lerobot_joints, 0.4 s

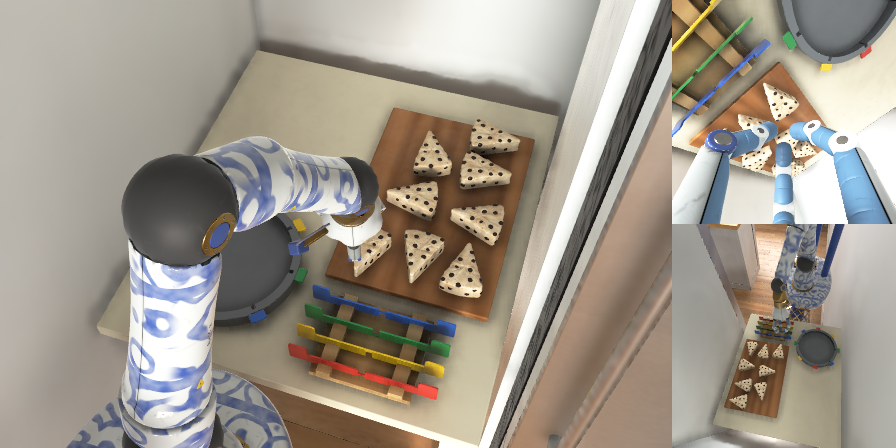R joints 17 12 -2 127 32 25 -67, 482 -82 185, 38 11 -92, 86 33 39, 15, tips 0 -16 147, 13 8 146, -13 7 146. Torso joints 574. Base. Camera -169 -293 1167, 54 20 -82, 30 -95 -3
{"j1.pos": 16.8, "j2.pos": 11.9, "j3.pos": -1.8, "j4.pos": 127.0, "j5.pos": 32.2, "j6.pos": 25.1, "j7.pos": -66.5, "grip.pos": 11, "thumb_x.pos": 0.0, "thumb_y.pos": -16.3, "thumb_z.pos": 146.8, "index_x.pos": 13.4, "index_y.pos": 8.0, "index_z.pos": 146.2, "middle_x.pos": -13.2, "middle_y.pos": 7.4, "middle_z.pos": 146.4, "t1.pos": 574.1, "forward.pos": 0.0, "left.pos": 0.0, "turn_left.pos": 0.0}

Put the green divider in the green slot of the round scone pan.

{"j1.pos": 24.0, "j2.pos": 22.1, "j3.pos": -2.0, "j4.pos": 123.6, "j5.pos": 21.3, "j6.pos": 35.6, "j7.pos": -88.4, "grip.pos": 11, "thumb_x.pos": 0.0, "thumb_y.pos": -15.6, "thumb_z.pos": 146.0, "index_x.pos": 13.6, "index_y.pos": 8.4, "index_z.pos": 146.1, "middle_x.pos": -13.4, "middle_y.pos": 7.6, "middle_z.pos": 146.6, "t1.pos": 574.1, "forward.pos": -0.1, "left.pos": 0.0, "turn_left.pos": 0.0}
